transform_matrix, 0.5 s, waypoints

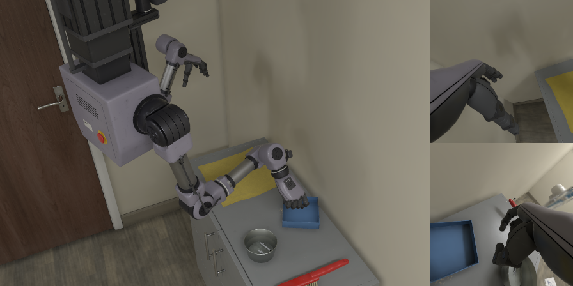R 419 -372 151, 3 8 -100, -2 -100 -8, 14, tips 15 26 109, 23 67 110, 5 44 74, -11 40 66, -27 38 59. L 507 262 382, 0 0 -100, -100 0 0, 96, tips 15 12 123, 26 -105 124, 5 -106 125, -16 -106 122, -40 -102 103. Base. Camera -546 -1180 1453, 48 62 -62, 75 -66 -7
right matrix: 0.999 -0.015 0.033 0.419 -0.018 -0.997 0.081 -0.372 0.031 -0.082 -0.996 0.151; gripper: 0.014; thumb: 0.015 0.026 0.109; index: 0.023 0.067 0.110; middle: 0.005 0.044 0.074; ring: -0.011 0.040 0.066; little: -0.027 0.038 0.059
left matrix: 0.001 -1.000 0.001 0.507 -1.000 -0.001 0.001 0.262 -0.001 -0.001 -1.000 0.382; gripper: 0.096; thumb: 0.015 0.012 0.123; index: 0.026 -0.105 0.124; middle: 0.005 -0.106 0.125; ring: -0.016 -0.106 0.122; little: -0.040 -0.102 0.103
base: 0.000 0.000 0.000

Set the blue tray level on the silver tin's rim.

right matrix: 0.808 -0.586 0.062 0.455 -0.590 -0.803 0.085 -0.382 0.000 -0.105 -0.994 0.119; thumb: 0.015 0.027 0.108; index: 0.022 0.066 0.110
left matrix: 0.001 -1.000 0.000 0.507 -1.000 -0.001 -0.001 0.262 0.001 0.000 -1.000 0.382
base: 0.001 0.000 0.000
